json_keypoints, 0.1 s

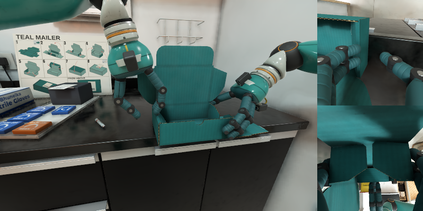R 507 -178 28, -7 73 -68, -100 -9 0, 115, tips 0 -66 146, 12 66 147, -12 66 147. L 482 9 68, 6 -25 -97, -10 96 -25, 29, tips 0 24 145, 12 -22 146, -12 -23 147. Base. Head -3 20. Camera 199 -5 181, 94 -5 -34, -6 -100 0
{"right": {"points": [515.3, -266.2, 109.3, 574.5, -172.3, 27.8, 440.2, -184.6, 27.7], "thumb": [0.0, -66.1, 145.7], "index": [11.5, 65.9, 146.9], "middle": [-11.5, 65.8, 147.0]}, "left": {"points": [475.4, 38.2, 183.8, 479.6, 32.5, 61.5, 484.7, -15.1, 73.8], "thumb": [0.0, 24.3, 145.2], "index": [11.5, -22.0, 146.3], "middle": [-11.5, -22.5, 146.8]}, "base": [0.0, 0.0, 0.000], "head": [-0.058, 0.351]}

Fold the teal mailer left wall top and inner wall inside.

{"right": {"points": [516.9, -266.7, 109.0, 576.5, -172.7, 27.4, 440.6, -185.4, 27.6], "thumb": [0.0, -67.1, 145.7], "index": [11.5, 66.6, 147.0], "middle": [-11.5, 66.5, 147.0]}, "left": {"points": [476.0, 34.9, 172.4, 479.1, 35.1, 49.2, 485.0, -18.9, 61.9], "thumb": [0.0, 24.1, 145.2], "index": [11.5, -30.0, 149.3], "middle": [-11.5, -27.2, 148.7]}}
